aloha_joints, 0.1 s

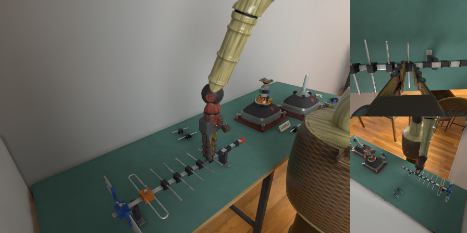R joints -38 20 45 95 0 19 34, 412 294 862, 1 0 -100, 6 -100 0, 19. Torso joints 321. Base. Camera -126 794 1432, 75 -47 -47, -55 -83 -5
[-0.655, 0.355, 0.784, 1.664, 0.001, 0.327, 0.592, 0.14, 0.321, 0.000, 0.000, 0.000]

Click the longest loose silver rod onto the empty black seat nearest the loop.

[-0.654, 0.384, 0.793, 1.645, 0.009, 0.308, 0.582, 0.08, 0.320, 0.000, 0.000, 0.000]
